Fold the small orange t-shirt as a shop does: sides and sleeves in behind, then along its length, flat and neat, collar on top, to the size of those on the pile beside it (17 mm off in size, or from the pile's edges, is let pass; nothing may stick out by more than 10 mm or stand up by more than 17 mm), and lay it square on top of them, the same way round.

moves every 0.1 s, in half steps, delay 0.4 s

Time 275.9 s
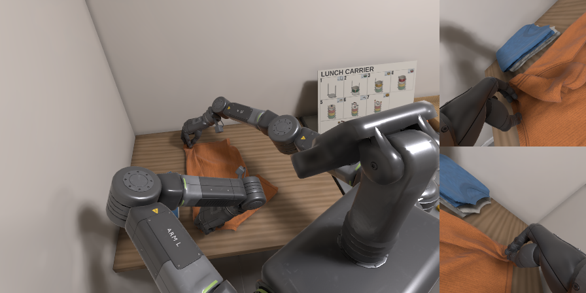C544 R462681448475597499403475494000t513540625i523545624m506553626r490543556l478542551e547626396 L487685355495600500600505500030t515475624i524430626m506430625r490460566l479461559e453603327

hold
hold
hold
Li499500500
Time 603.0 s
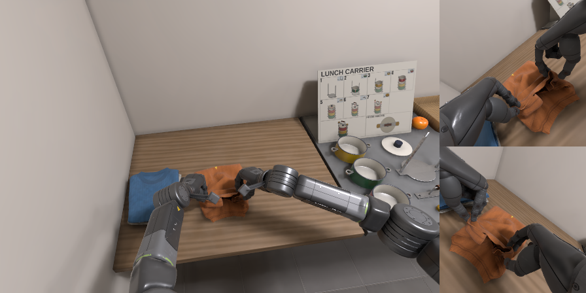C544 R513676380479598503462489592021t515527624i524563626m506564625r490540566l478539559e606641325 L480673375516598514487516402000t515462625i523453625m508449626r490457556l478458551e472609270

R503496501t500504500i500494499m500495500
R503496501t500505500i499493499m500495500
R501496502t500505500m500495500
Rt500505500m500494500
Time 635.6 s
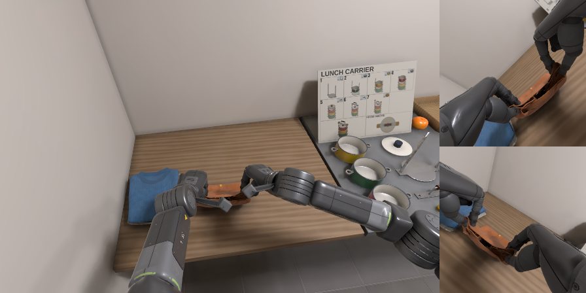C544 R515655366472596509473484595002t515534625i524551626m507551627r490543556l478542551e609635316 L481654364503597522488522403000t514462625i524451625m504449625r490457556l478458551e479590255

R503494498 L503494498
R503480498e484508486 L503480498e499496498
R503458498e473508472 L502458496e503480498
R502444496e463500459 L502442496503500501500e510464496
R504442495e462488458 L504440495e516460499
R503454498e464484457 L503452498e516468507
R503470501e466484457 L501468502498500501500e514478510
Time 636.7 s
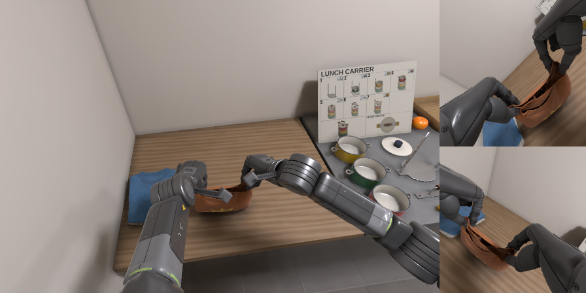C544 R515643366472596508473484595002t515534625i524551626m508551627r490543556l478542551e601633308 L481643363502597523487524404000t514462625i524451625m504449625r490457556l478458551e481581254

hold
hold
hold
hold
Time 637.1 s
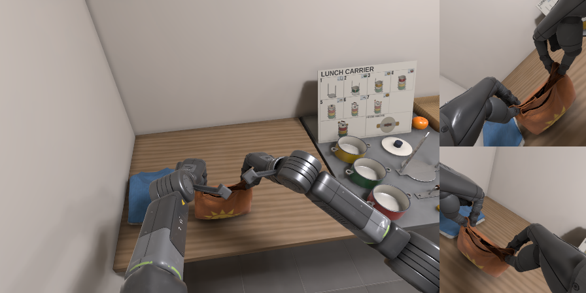C544 R515643366472596508473484595002t515534625i524550626m508551627r490543556l478542551e598634303 L481643364503598522487522403000t514462625i524451625m504450625r490457556l478458551e482580255

hold
hold
hold
R503492493498502501500 L503490493
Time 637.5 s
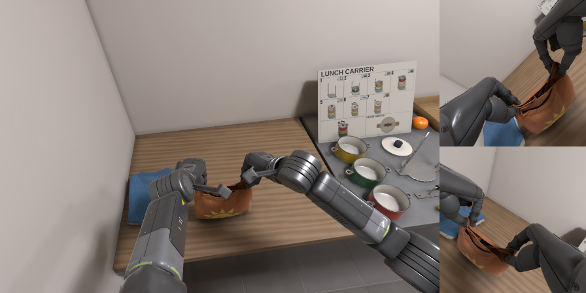C544 R515642366472596508473484595002t515534625i524550626m508551627r490543556l478542551e598634303 L481642364503597522487522403000t514462625i524451625m504450625r490457556l478458551e482580255

R503486489e500488504 L503486489499502503500
R503480482496502500500e504484507 L502480485498502504500
R502478477496502500500e505480509 L503478482496502505500
R501476476494504501500e503478508 L501474478496502505500
R500472474494504501500e505474509 L501472476497504507500
R500472469493504500500e505472509 L499472472497504507500
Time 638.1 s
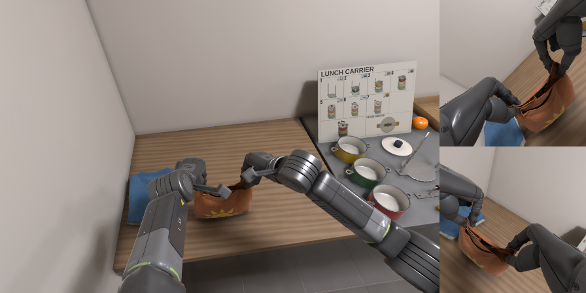C544 R514641365472596508474485595002t515534625i524550626m508551627r490543556l478542551e598633304 L481641363502598522487522403000t514462625i524451625m504450625r490457556l478458551e482579254

R500472465491504501500e506468510 L502470468495506508500
R500470462491506501500e505468509 L501468467495506508500
R501470460489506502500e504468507 L501470464494506509500
R500472455489506502500e503468505 L501472464494504509500
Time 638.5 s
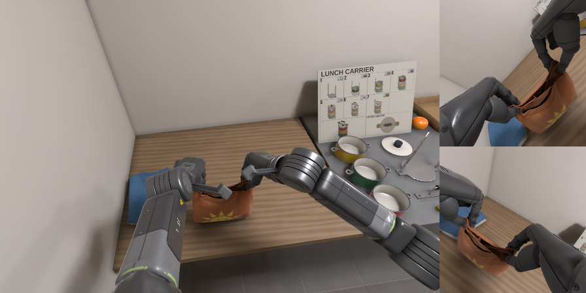C544 R514637361472596505476488596002t515534625i524550626m508551627r490543556l478542551e599630305 L481637359499598520484519403000t514462625i524451625m504450625r490457556l478458551e482575251

R500474455489508502500e503468505 L499474461494506509500
R498478452489508502500e505470504 L500478458495506510500
R498482452488508503500e502472503 L500482458495506510500
R499482449488508503500e502470503 L501482457493506511500
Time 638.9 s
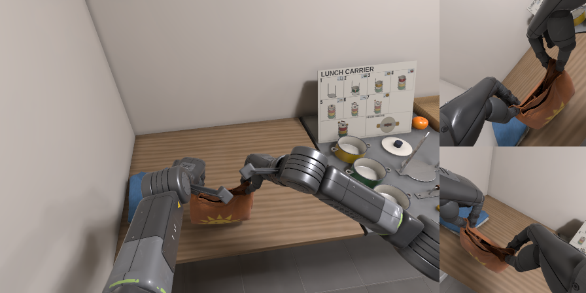C544 R514632353471596500480494598002t515534625i524550626m508551627r490543556l478542551e600624307 L480632352495599516480515403000t514462625i524451625m504450625r490457556l478458551e480570246

R501484448487508501500e501470502 L500484455492508510500
R499484449487508501500e500472500 L500484455493508511500
R499486449487506501500e500472500 L500486455493506511500
R499488449488506503500e498470501 L500488455493506511500
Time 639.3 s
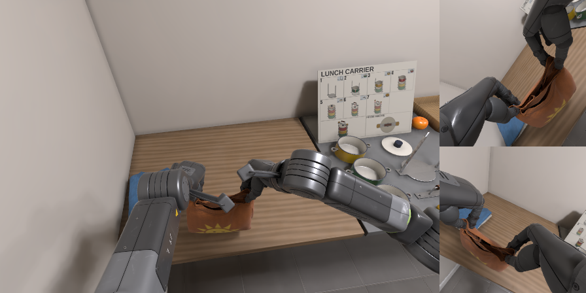C544 R513628344470595495485501599002t515534625i524550626m508551627r490543556l478542551e601619308 L480628345489599513476510404000t514462625i524451625m504450625r490457556l478458551e479566240

R500490451488508503500e503472501 L500488455492506510500
R499490453488508503500e502472499 L500490458494506509500
R499490453489506502500e499472498 L501492460494506509500e483502473
R499492456489506502500e501470497 L500492462494506509500e480508475
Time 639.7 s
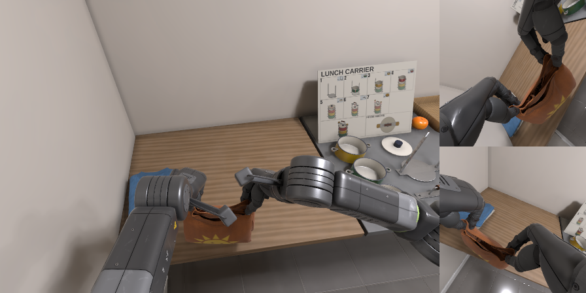C544 R512626336468594489490508599002t515534625i524550626m508551627r490543556l478542551e602613309 L479626337483598510471504404000t514462625i524451625m504450625r490457556l478458551e477563234

R501494460489506502500e501472497 L501494464494506509500e481510477
R501496464489506502500e501476497 L502494468495506508500e483508480
R502496468491504501500e498482497 L502496473495504508500e487508482
R502496473493504500500e498484497 L502496477497504507500e487508487
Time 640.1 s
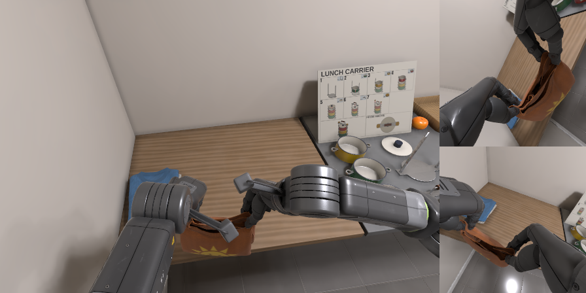C544 R512625325466593483495516599002t515534625i524550626m508551627r490543556l478542551e603608309 L479625328477597506467498406000t514462625i524451625m504450625r490457556l478458551e475562228

R502498477496502500500e498486497 L500498481496502505500e488510488
R500496486t501514496 L502496487
R502498492498500501500
L503498498
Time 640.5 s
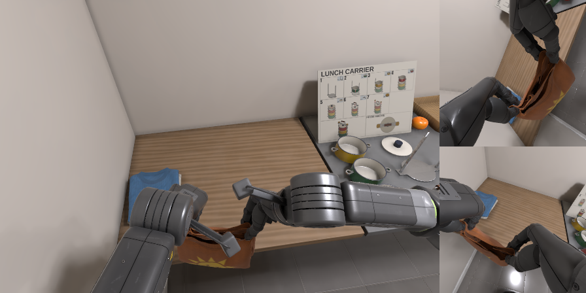C544 R511624319465591479498522598002t515534625i524550626m508551627r490543556l478542551e603603308 L478624323473596504464494407000t514462625i524451625m504450625r490457556l478458551e472563223

hold
hold
hold
hold
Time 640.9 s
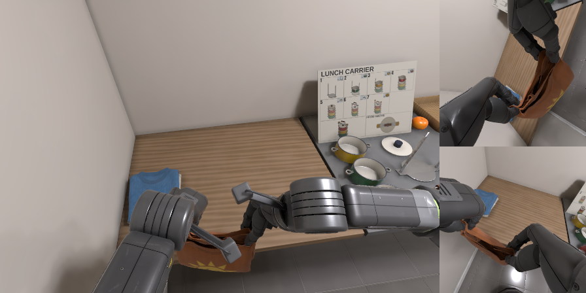C544 R511624316464591477499524597002t515534625i524550626m508551627r490543556l478542551e603602308 L478624321471596502463491407000t514462625i524451625m504450625r490457556l478458551e470564222

hold
hold
hold
hold
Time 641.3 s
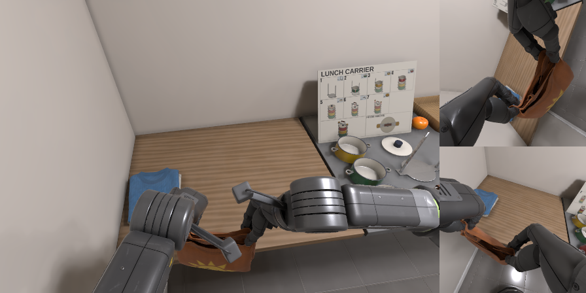C544 R511624316464591477499524597002t515534625i524550626m508551627r490543556l478542551e603602308 L478624321471596502463491407000t514462625i524451625m504450625r490457556l478458551e470564222

hold
B502500501
B509499504
B518497509
B528496514
B537496518
L500500504 B545495522
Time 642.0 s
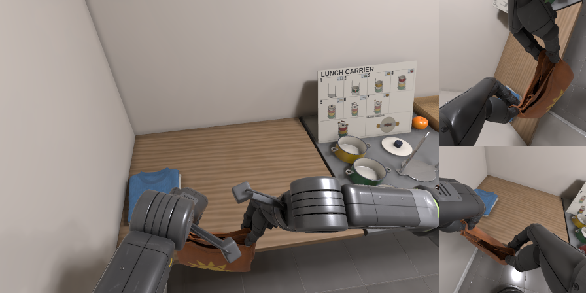C544 R511624316464591477499524597002t515534625i524550626m508551627r490543556l478542551e603602308 L478624321471596502463491407000t514462625i524451625m504450625r490457556l478458551e470564222

B551494526
B556493528
B559493529
B561493530
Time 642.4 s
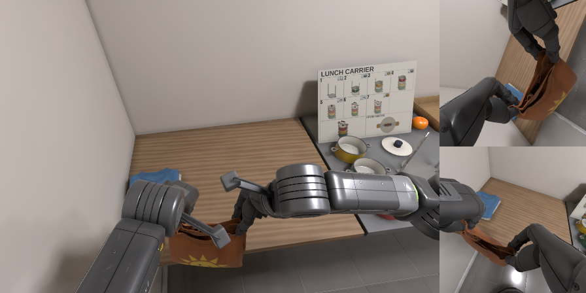C544 R505624323465591476496524597002t515534625i524550626m508551627r490543556l478542551e597602319 L472624326471596501467491406000t514462625i524451625m504450625r490457556l478458551e468564228

R503496498 B561493531
B559494529
B555494527
B550494525
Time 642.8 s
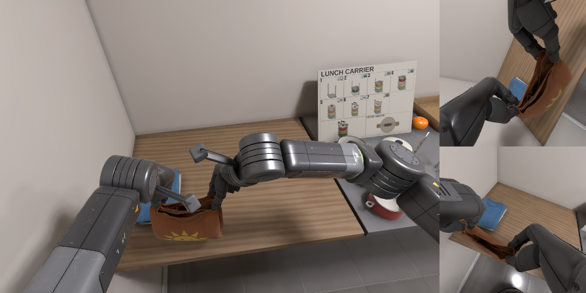C544 R491624340467591473488524596002t515534625i524550626m508551627r490543556l478542551e583602342 L458624340471596499474491404000t514462625i524451625m504450625r490457556l478458551e461564241

B544495523
L505496497501500502500 B537496519
B528496514
B519497509
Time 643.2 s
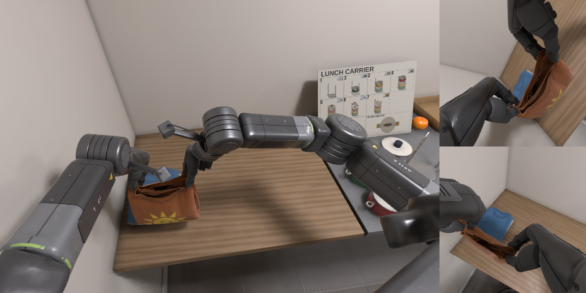C544 R474624356470591470480524595002t515534625i524550626m508551627r490543556l478542551e566602366 L441624353472596496483491402000t514462625i524451625m504450625r490457556l478458551e453564254

B510499505
hold
hold
hold
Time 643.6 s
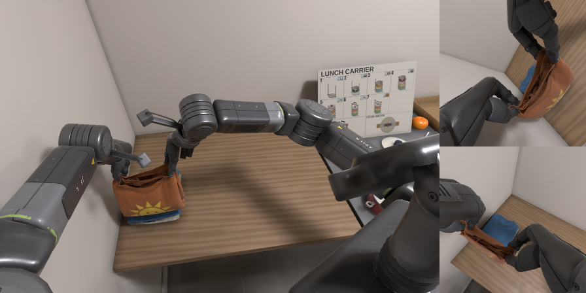C544 R462624365472591469474524594002t515534625i524550626m508550627r490543556l478542551e553602380 L429625360472596495489491401000t514462625i524451625m504450625r490457556l478458551e447564262

L502498503
hold
hold
hold
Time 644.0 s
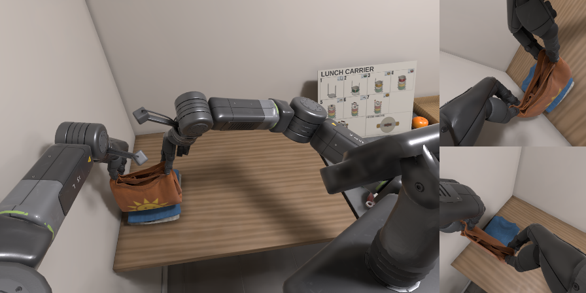C544 R460624365472591469474524593002t515534625i524550626m508550627r490543556l478542551e551601382 L427624361471596495489491401000t514462625i524451625m504450625r490457556l478458551e446564263

hold
hold
R503498501
L503498501
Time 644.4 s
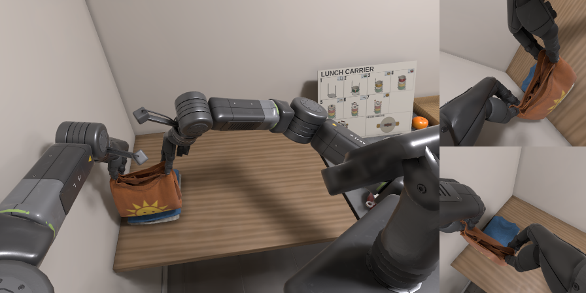C544 R460624366472591469474524593002t515534625i524550626m508550627r490543556l478542551e551602382 L427624361471596495489491401000t514462625i524451625m504450625r490457556l478458551e446564264

hold
hold
hold
hold
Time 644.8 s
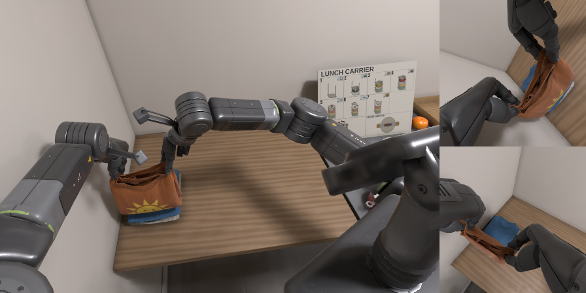C544 R460624366472591469474524593002t515534625i524550626m508550627r490543556l478542551e551602382 L427624361471596495489491401000t514462625i524451625m504450625r490457556l478458551e446564263

hold
hold
hold
hold
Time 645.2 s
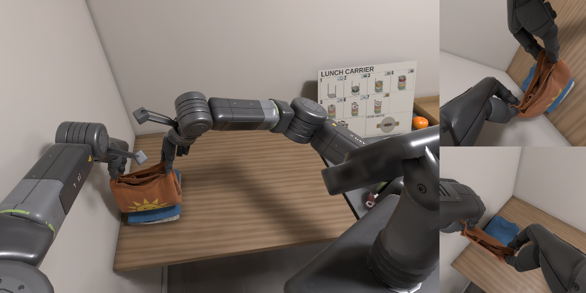C544 R460624366472591469474524593002t515534625i524550626m508550627r490543556l478542551e551602382 L427624361471596495489491401000t514462625i524451625m504450625r490457556l478458551e446564264

hold
hold
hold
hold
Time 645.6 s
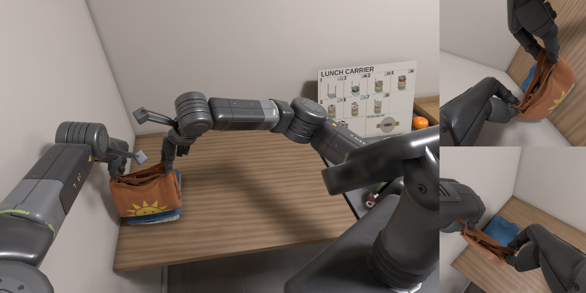C544 R460624366472591469474524593002t515534625i524550626m508550627r490543556l478542551e551602382 L427624361471596495489491401000t514462625i524451625m504450625r490457556l478458551e446564264

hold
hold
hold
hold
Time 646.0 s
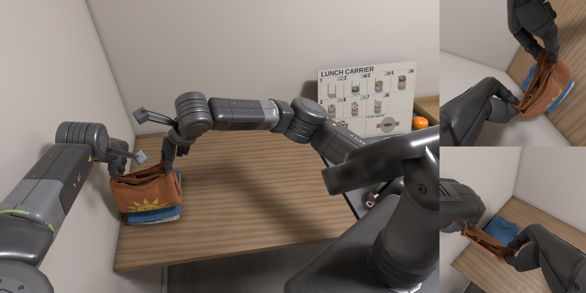C544 R460624366472591469474524593002t515534625i524550626m508550627r490543556l478542551e551602382 L427624361471596495489491401000t514462625i524451625m504450625r490457556l478458551e446564264

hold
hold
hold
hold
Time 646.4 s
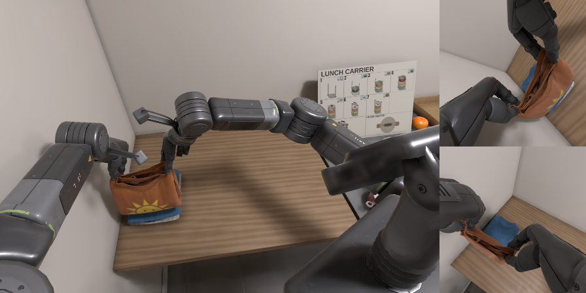C544 R460624366472591469474524593002t515534625i524550626m508550627r490543556l478542551e551602382 L427624361471596495489491401000t514462625i524451625m504450625r490457556l478458551e446564264

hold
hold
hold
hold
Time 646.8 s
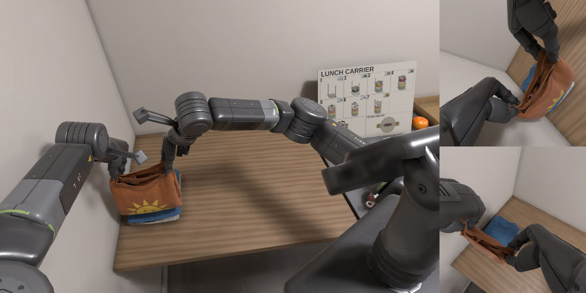C544 R460624366472591469474524593002t515534625i524550626m508550627r490543556l478542551e551602382 L427624361471596495489491401000t514462625i524451625m504450625r490457556l478458551e446564264

R503498498 L503498498
R504498495e502490499 L502498496e492510498
R504500495e504484500 L504500495e488516496
R504500495e504482500 L503500493e488516496
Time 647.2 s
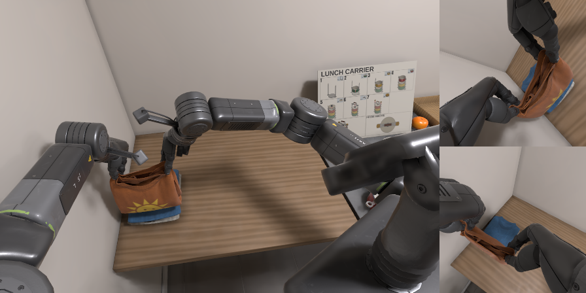C544 R460624366472591469474524593002t515534625i524550626m508550627r490543556l478542551e551602382 L427624361471596495489491401000t514462625i524451625m504450625r490457556l478458551e446564264

R504500495e503486501 L503502493498500501500e491514496
R503502493497500499500e502488499 L503502493e491514496
R502502496e502488499 L504504495e489516497
R502504496e502488499 L502504496e489516497
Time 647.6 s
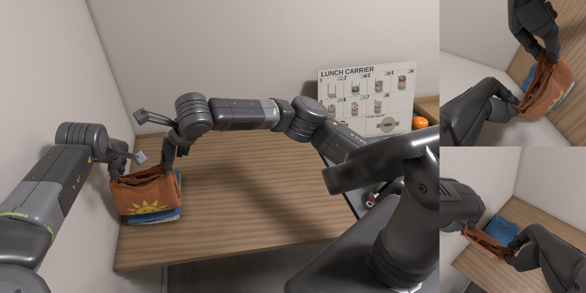C544 R460625365472591469474524593002t515534625i524550626m508550627r490543556l478542551e552600382 L427624361472596495489491401000t514462625i524451625m504450625r490457556l478458551e445566263

R502504496e504488500 L502504496498500501500e489516497
R504506495498500501500e504490500 L502504496e491514501
R503506498e504490500 L503506498497500499500e491514501
R503510501e503492501 L502510499e490516504
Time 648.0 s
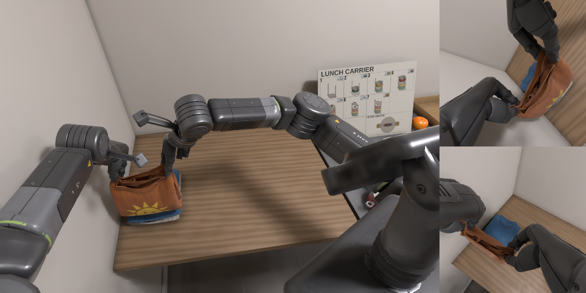C544 R460625364472590468474525593002t515534625i524550626m508550627r490543556l478542551e553598382 L427625360471596494490491401000t514462625i524451625m504450625r490457556l478458551e443568262

R503512501 L501512502e490518506
R501514502497500499500 L501514502498500501500e490518506
R502514503 L502514503e491516508
R501516506 L502516503498500501500e492516510
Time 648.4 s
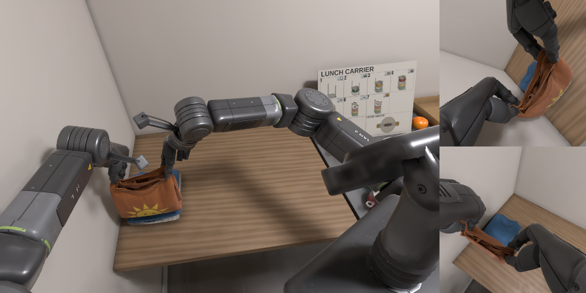C544 R460627364472590467474526593002t515534625i524550626m508550627r490543556l478542551e554596383 L427627359471595493490489401000t514462625i524451625m504450625r490457556l478458551e442571262

R503518508 L500518507498500501500
R502518511497500499500 L499518510
R499518517 L499518517498500501500
R498522523497500499500 L499520522
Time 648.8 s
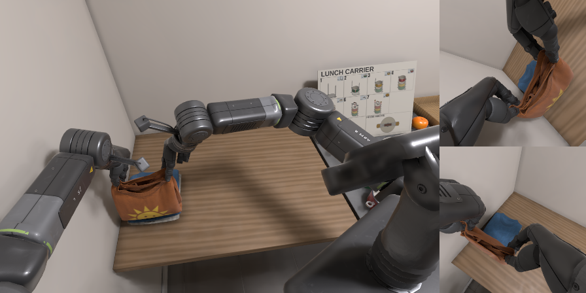C544 R460630364472590466474527593002t515534625i524550626m508550627r490543556l478542551e554596383 L427630359471595492489488401000t514462625i524451625m504450625r490457556l478458551e440574262

R496522528497500499500 L496522528496500500500
R497522530 L496520531
R496522531497500499500 L496522531
R497522530497500499500 L497522530498500501500
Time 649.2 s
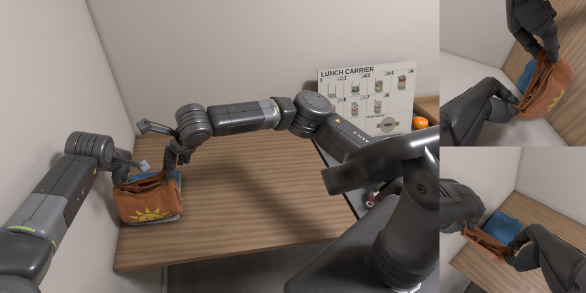C544 R459634366472589465474528592002t515534625i524550626m508550627r490543556l478542551e554599384 L426634361471595491490487401000t514462625i524451625m504450625r490457556l478458551e439575265

R496520528 L496520528
R497518525498500501500 L497518525
R497518525497500499500 L499518524498500501500
R498518523 L499518524
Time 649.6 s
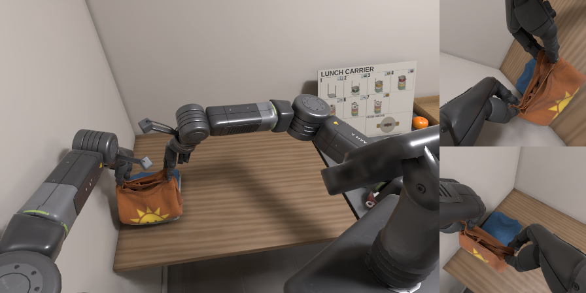C544 R458639372473589463474530592002t515534625i524550625m508550627r490543556l478542551e554602385 L425638367471595489490485402000t514462625i524451625m504450625r490457556l478458551e440577272

R498516523 L498516523
R498516520498500501500 L498514523
R498514520 L498512520
R500512519 L500512519
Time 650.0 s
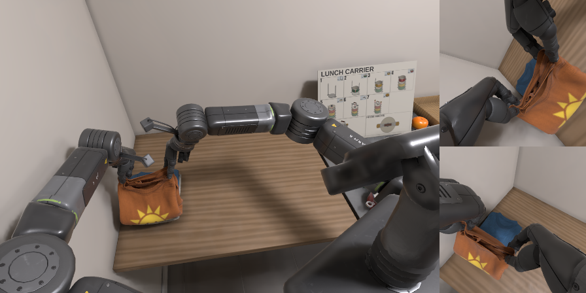C544 R457643377473589462474532591002t515534625i524550625m508550627r490543556l478542551e554605385 L424643372471595487490484402000t514462625i524451625m504450625r490457556l478458551e440579278

R500510519500500500500 L499512517
R500510514 L500510514498500501500
R500508512497500499500 L498508513
R501506509 L501506509
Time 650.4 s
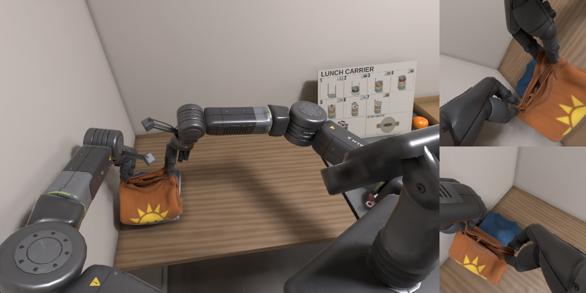C544 R456646381474588461474533591002t515534625i524550625m508550627r490543556l478542551e554607385 L423646376471595487490483402000t514462625i524451625m504450625r490457556l478458551e441581283

R501502506 L500504504
hold
hold
hold
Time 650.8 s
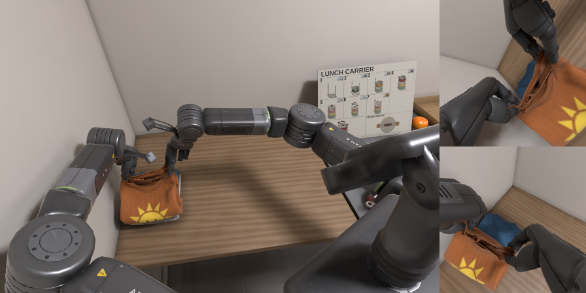C544 R455649384474588460474534591002t515534625i524550625m508550627r490543556l478542551e554609385 L422648380471595486490483402000t514462625i524451625m504450625r490457556l478458551e441583287

R503500505 L502500503
R503504508 L503504508
R501508513e499500498 L501508513
R500510514 L500510514
R500512519 L499512517
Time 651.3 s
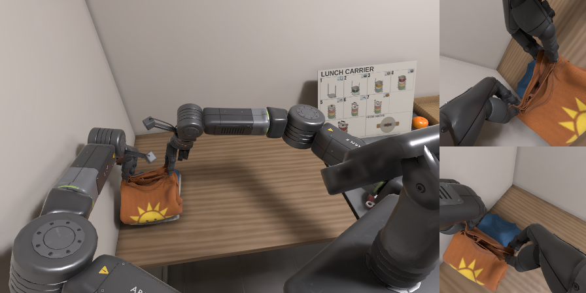C544 R455649385474588459474534590002t515533625i524550625m508550627r490543556l478542551e553609385 L422649380471595486490483402000t514462625i524451625m504450625r490457556l478458551e441583288

R500514519 L500512519498500501500
R501516521 L499514522
R499516522497500499500 L500516523
R499518524 L498518523
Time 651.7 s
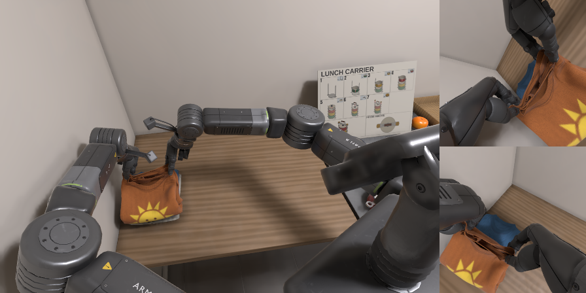C544 R454651387474588459474534590002t515533625i524550625m508550627r490543556l478542551e553609385 L422651383471595486490483402000t514462625i524451625m504450625r490457556l478458551e442585290

R499518524 L498518523
R499518524 L496518524498500501500
R500518523500500500500 L499518524
R500518523 L500516523
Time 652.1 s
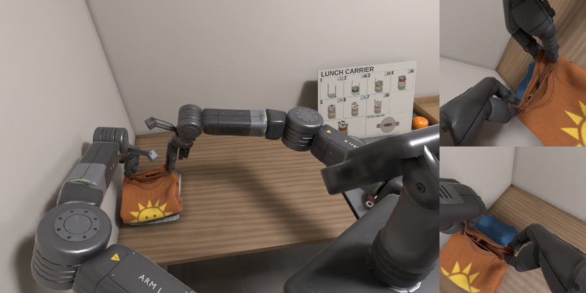C544 R454654391474588459475535590002t515533625i524550625m508550627r490543556l478542551e553611384 L421654387470594485490482402000t514462625i524451625m504450625r490457556l478458551e443588295

R499518522 L499516522
R498516520498500501500 L498514520
R499512517 L499514517498502501500
R501510516 L500512514
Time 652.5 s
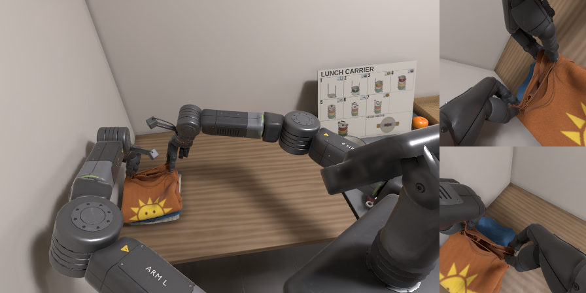C544 R453658396475587458475536590002t515533625i524550625m508550627r490543556l478542551e551614383 L420658391470594484490481402000t514462625i524451625m504450625r490457556l478458551e445592301

R501508513500500500500 L501510513
R502508511 L500506512500500500500
R500504507 L501504509
R502502503
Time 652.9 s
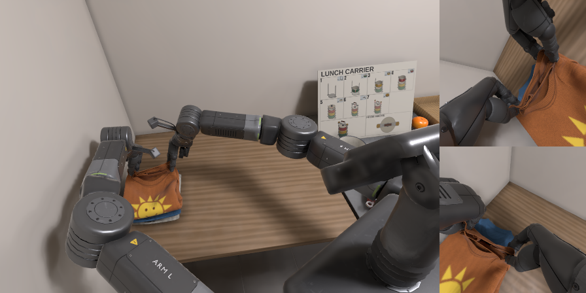C544 R452662400475587457474537589002t515533625i524550625m508550627r490543556l478542551e549616381 L419662396470594484490480403000t514462625i524451625m504450625r490457556l478458551e447596306

hold
hold
hold
hold
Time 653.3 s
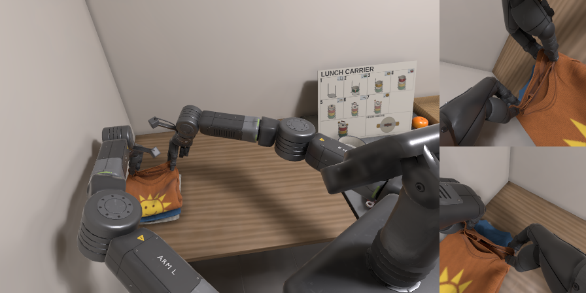C544 R452664403475587457474537589002t515533625i524550625m508550627r490543556l478542551e548616380 L419664398470594484489480403000t514462625i524451625m504450625r490457556l478458551e449599309

hold
hold
hold
L503498498
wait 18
R503500501 L503500501
R502502503 L501502502
R503506505497500499500 L502506503498500501500
R503508505 L503508505
R504510507 L503512505
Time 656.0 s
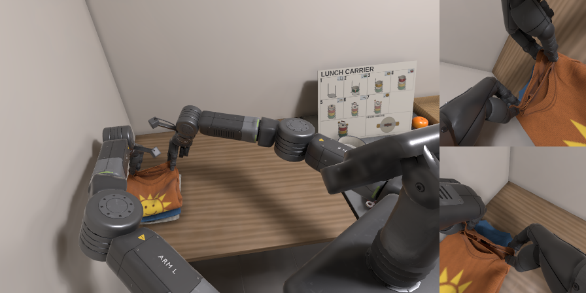C544 R452664403475587457475537589002t515533625i524550625m508550627r490543556l478542551e548616380 L419664398470594484489480403000t514462625i524451625m504450625r490457556l478458551e449599309

R503512505 L503512505
R505514504 L503514505
R505514504 L503514505
R505514504 L504514502
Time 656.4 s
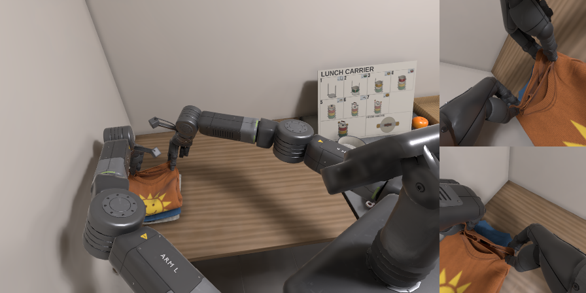C544 R451666404475586456475538589002t515533625i524550625m508550627r490543556l478542551e546617379 L418666399470594483489479403000t514462625i524451625m504450625r490457556l478458551e450601311

R505514504 L504512502
R506510501 L503510501
R506508501 L503508501
hold
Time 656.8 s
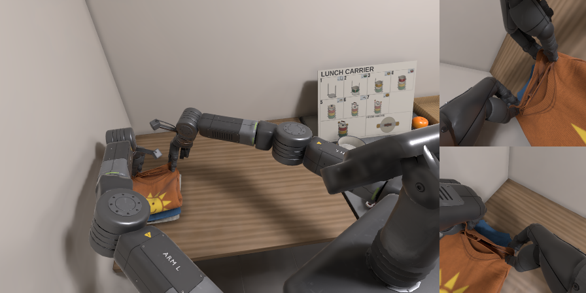C544 R451668405475586456475538589002t515533625i524550625m508550627r490543556l478542551e546619378 L418669400470594483489479403000t514462625i524451625m504450625r490457556l478458551e451603312

L504500500
hold
hold
hold
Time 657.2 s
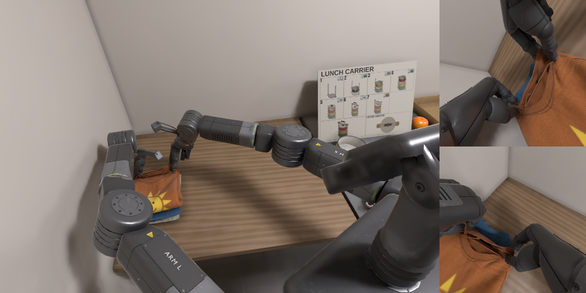C544 R452671406475586456475538589002t515534625i524550625m508550627r490543556l478542551e546620378 L418671401470594483489479403000t514462625i524451625m504450625r490457556l478458551e451605313

hold
L503498498
R505496497
hold
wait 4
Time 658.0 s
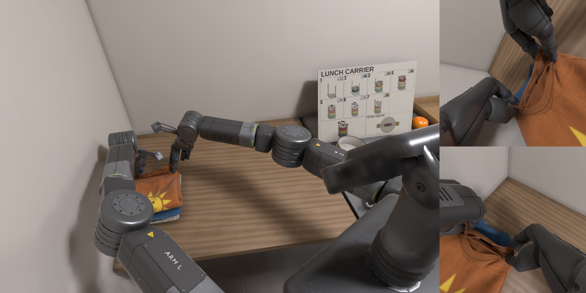C544 R452671406475586456475538589002t515534625i524550625m508550627r490543556l478542551e546620378 L419672401470594483489479403000t514462625i524451625m504450625r490457556l478458551e452605313

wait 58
R506492494 L505492492
R506486491 L504486488
R506478487 L505478485500498500500
R506474482 L506476482502498499500
R506472480503500501500 L506470480
R510470478e514482515 L507468477
R510466478 L507464477
